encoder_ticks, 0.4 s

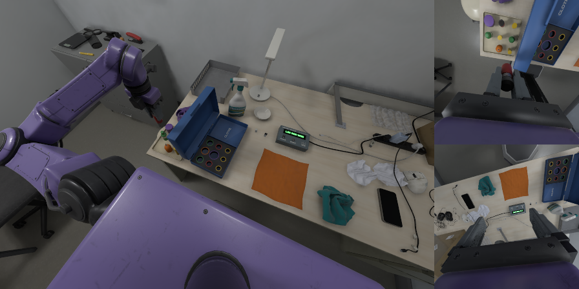R joints 155 42 61 81 66 155 150, 428 -264 629, 0 0 -100, 0 100 0, 94. L joints 140 104 57 134 39 140 -19, 333 385 323, 0 1 -100, 3 -100 -1, 24. Torso joints 804. Base. Head 25 62. Camera 108 27 751, 43 20 -88, 42 -91 0
3814,2529,2744,2972,2804,3816,3757,94,3637,3234,2694,3570,2488,3637,1834,24,804,0,0,2048,2331,2753

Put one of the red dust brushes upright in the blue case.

3814,2530,2744,2972,2804,3816,3757,94,3716,2993,2569,3638,2790,3352,2225,20,804,0,0,2048,2331,2753
